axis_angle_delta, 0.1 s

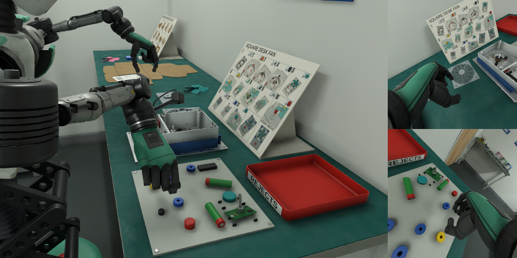R 405 -310 34, 3 1 -100, 22 -98 -1, 13, tips 18 27 107, 18 67 108, 6 44 74, -10 40 66, -21 39 60. L 465 243 170, -3 -30 -95, -100 10 0, 28, tips 15 -17 124, 15 -76 125, 7 -44 74, -10 -40 66, -21 -39 60. Base. Camera 288 -856 433, 29 86 -42, 95 -31 2

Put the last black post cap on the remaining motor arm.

right position: -1.6 -3.4 -1.3; rotation: 0.07 -0.30 -0.95 9.5; gripper: 1.3; thumb: 0.0 0.0 -0.1; index: 0.0 0.0 0.0; middle: 0.0 0.0 0.0; ring: 0.0 0.0 0.0; little: 0.0 0.0 -0.1
left position: 0.0 0.0 0.0; rotation: 0.95 0.10 0.28 0.1; gripper: 2.8; thumb: 0.0 0.0 0.0; index: 0.0 0.0 0.0; middle: 0.0 0.0 -0.1; ring: 0.0 0.0 0.0; little: 0.0 0.0 0.0
base: 0.0 0.0 0.0
